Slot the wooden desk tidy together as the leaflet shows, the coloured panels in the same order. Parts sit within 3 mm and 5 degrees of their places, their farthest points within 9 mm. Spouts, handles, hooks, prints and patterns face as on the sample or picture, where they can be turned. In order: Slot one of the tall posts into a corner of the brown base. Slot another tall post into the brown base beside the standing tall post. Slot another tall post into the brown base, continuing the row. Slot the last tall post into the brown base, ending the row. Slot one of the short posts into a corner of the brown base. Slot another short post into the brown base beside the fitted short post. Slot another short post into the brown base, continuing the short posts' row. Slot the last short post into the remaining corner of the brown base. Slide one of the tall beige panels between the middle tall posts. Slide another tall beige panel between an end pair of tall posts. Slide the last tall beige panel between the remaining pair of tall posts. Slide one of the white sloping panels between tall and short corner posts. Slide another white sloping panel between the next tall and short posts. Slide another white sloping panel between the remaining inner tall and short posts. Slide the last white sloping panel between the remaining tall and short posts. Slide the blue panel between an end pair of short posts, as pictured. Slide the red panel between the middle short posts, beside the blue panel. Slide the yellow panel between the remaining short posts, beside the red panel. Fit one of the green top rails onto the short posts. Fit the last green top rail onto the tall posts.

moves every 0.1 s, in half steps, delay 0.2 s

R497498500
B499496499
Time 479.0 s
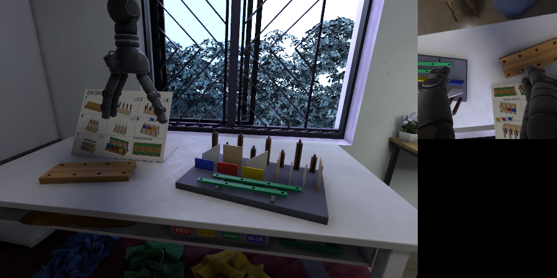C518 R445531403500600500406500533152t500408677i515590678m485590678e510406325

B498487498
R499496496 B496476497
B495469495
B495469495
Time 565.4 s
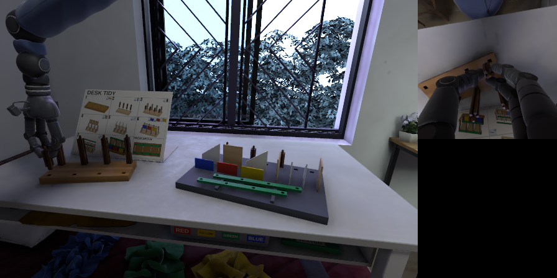C518 R369565412495600499407496536005t500484676i515517679m485507676e470440387

hold
hold
hold
Rt500504499i500492497
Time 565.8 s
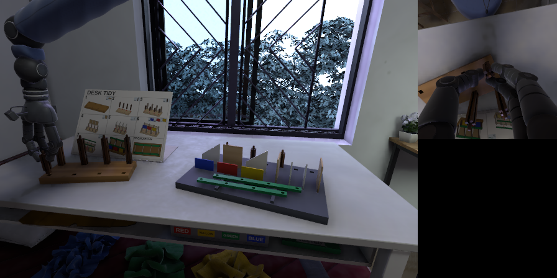C518 R368566412495600499407495536005t500484676i515517679m485507676e470441387

hold
R496498498
hold
hold
hold
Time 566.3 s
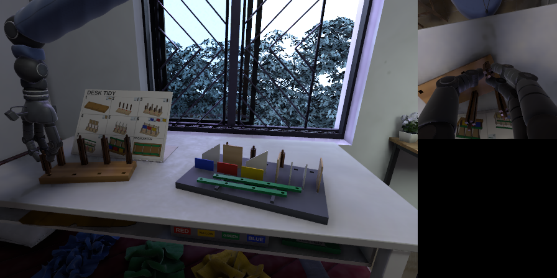C518 R368567412495600499407495536006t500483677i515516679m485507676e469441387

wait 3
R497500500500502500500
R497500500501506502500
R499502498501508502500
R500502497500508500500
R499502498500506500500
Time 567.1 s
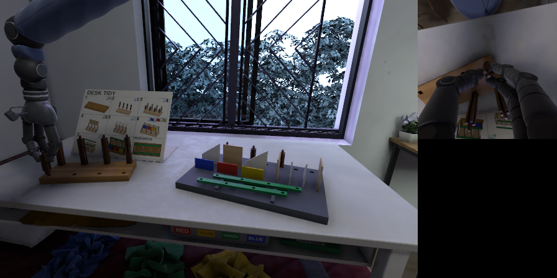C518 R368567412494600500408495539006t500483677i515516679m485507676e470442386

R497502500
R497504500500502500500
R499506498
R497506497
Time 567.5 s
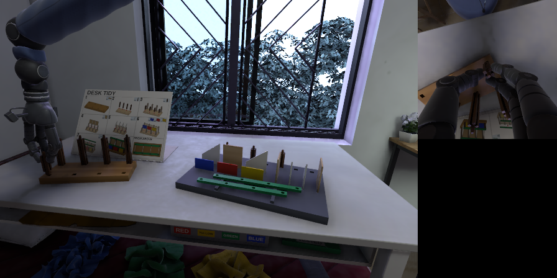C518 R368568412494600500409494542006t500483677i515516679m485507676e471443386

R497506497
R497502500
hold
hold
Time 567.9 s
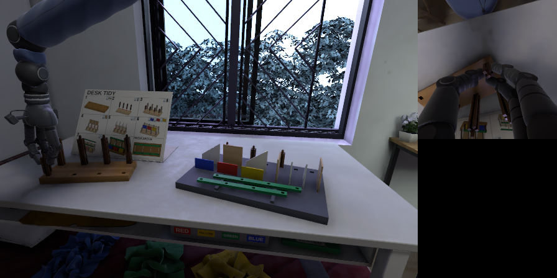C518 R368569412494600500410494542005t500483677i515516678m485507676e471444387

hold
Rt500502499i500497499
Rt500499500i500499500
Rt500498500i500502500m500502500
Rt500497500i500503500m500503500
Rt500496500i500504500m500505500
Rt500493500i500508500m500513501
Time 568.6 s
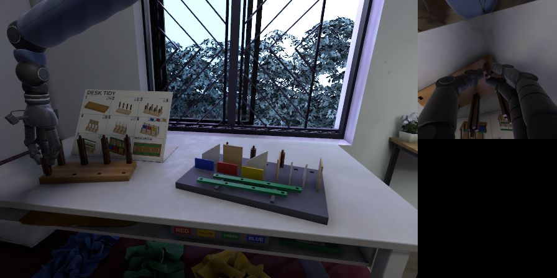C518 R368569412494600500410494542009t500481677i515518679m485508676e471444387

Ri500505500m500513501
Rm500511502
Rt500499500m500506501
hold
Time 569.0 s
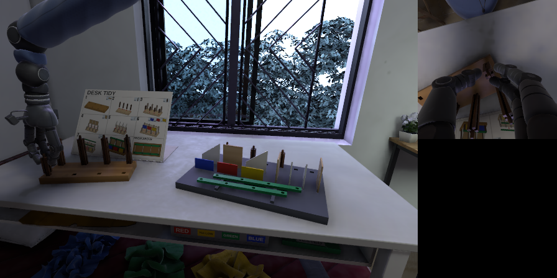C518 R368569412494600500410494542024t500475677i515524679m485519677e471444387

Rm500502500
R499496498
R499490498
R497480500
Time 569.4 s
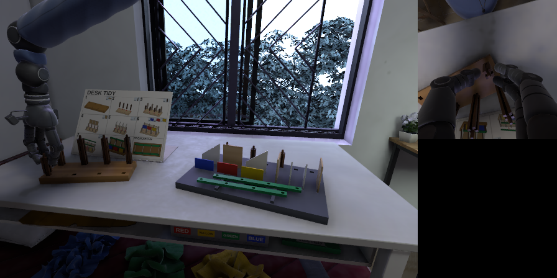C518 R368569412494600500410494542027t500474677i515524679m485524678e471444387

R496468498
R496456498e502470496
R492458499499500496500e486462505
R484468503495500488500e452448521
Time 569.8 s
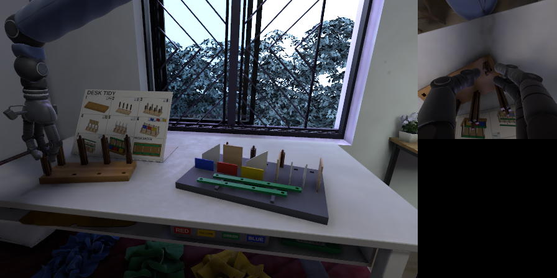C518 R368562412494600500410495542027t500474677i515524679m485524678e471440386

R474482504491500481500e412442536
R467488508490500477500e385432542
R467492505490500477500e381436537
R474496504493500480500e399450527
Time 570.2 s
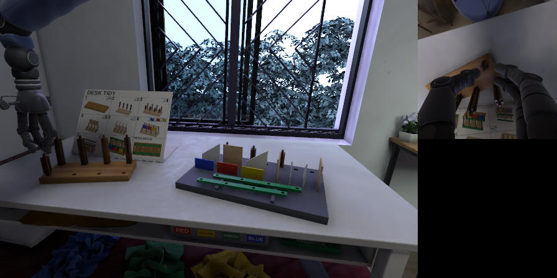C518 R364559413505600495410507542027t500474677i515524679m485524678e454428392

R484502500495498486500e428476518
R492508499498500491500e455498513
R494514500499500496500
R497514500
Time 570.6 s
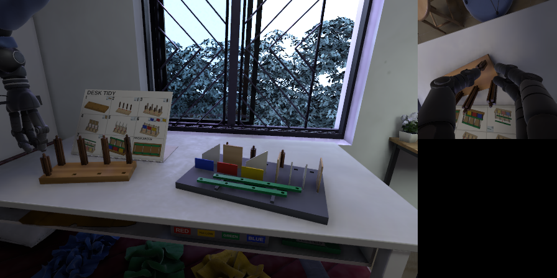C518 R361560413516598491411518542027t500474677i515524679m485524678e438421397

R496514498
R496512498
R496514498
R499516498
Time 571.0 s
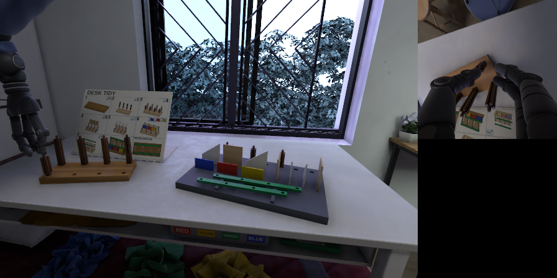C518 R361563413517598491411520541026t500476676i515524679m485524678e436423398

R500518500
R500520500t500498501
R499518498t500497502
R499514498
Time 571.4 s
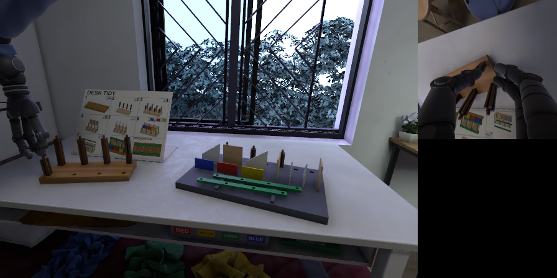C518 R361564413518598491411520541025t500476675i515524679m485524678e435425398

Rt500497502
hold
Rt500497502
R500508497
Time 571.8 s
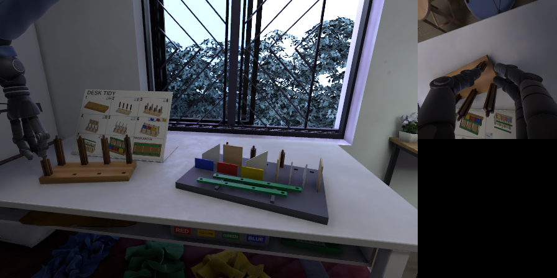C518 R361565414518598491411520541026t500475676i515524679m485524678e435425398

R503504497
R503500497
R500496497
R500492497
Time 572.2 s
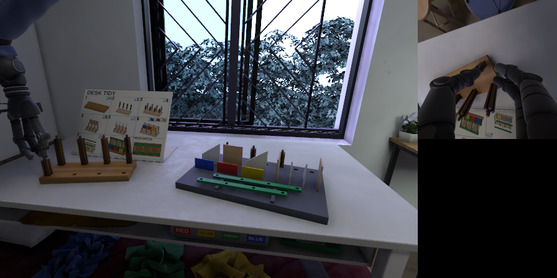C518 R361564413518598491411520541027t500474677i515524679m485524678e436425398

R500490497
R499484498
R497478500t500501499
R503466500t500502499e506474492
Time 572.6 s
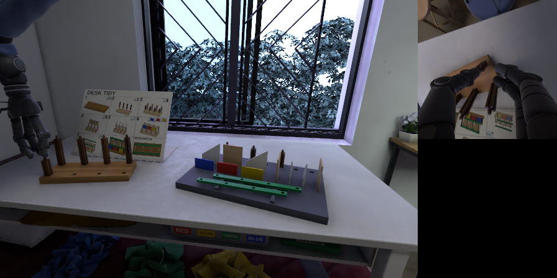C518 R362563413517598491411519541029t500473678i515524679m485524678e437424397

R514450501500502500500
R534440502500504500500
R563438506501506502500
R587450509501506504500e589466457
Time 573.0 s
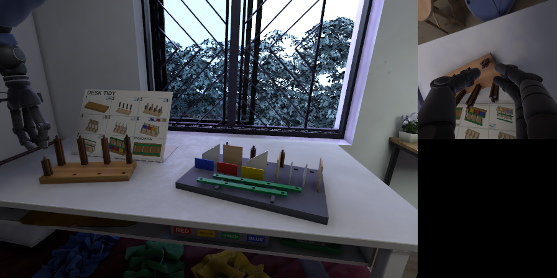C518 R365554414517598491411519543027t500474677i515524679m485524678e442416394

R601468510501508504500e598474451
R607484510501508504500
R607496510501508504500
R606500512501508504500
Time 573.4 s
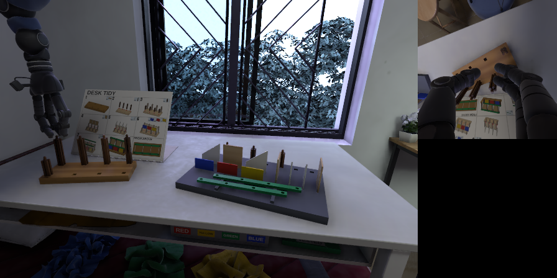C518 R389546416512599492414515548027t500474677i515524679m485524678e462410384

R604502510503508503500e584504448
R607500510503508503500e579500445
R607500510503508503500e578506443
R608502512503510503500e576510442
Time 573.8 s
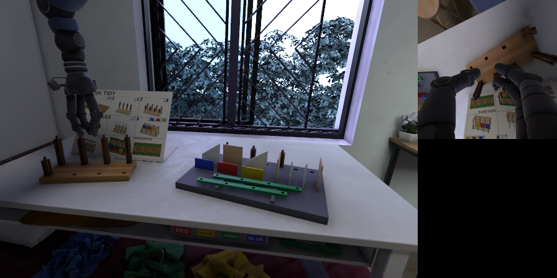C518 R411547419508599493416511553027t500474677i515524679m485524678e481411372

R606502512503510503500e571510441
R605500514503508503500e566512442
R608500517503508503500e561514445
R605500520503508503500e552512450
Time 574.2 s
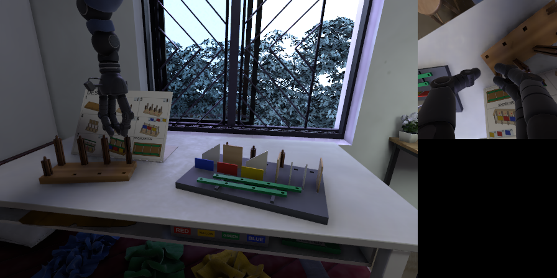C518 R434547422504600494419507559027t500474677i515524679m485524678e497412360

R603502521504508502500e544512453
R602500526504508502500e540514457
R603500527503508503500e535512461
R603500530503508503500
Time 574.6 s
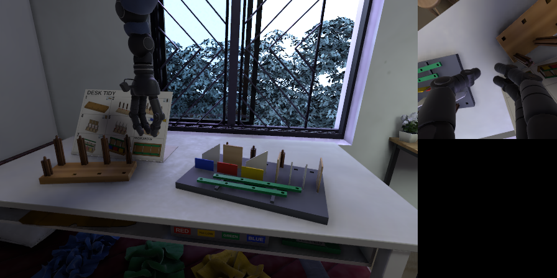C518 R457548428501600495423504564027t500474677i515524679m485524678e507414349

R603500533504508502500
R600500535504508502500
R599500538504508502500e524542485
R598500539504508502500e519544491
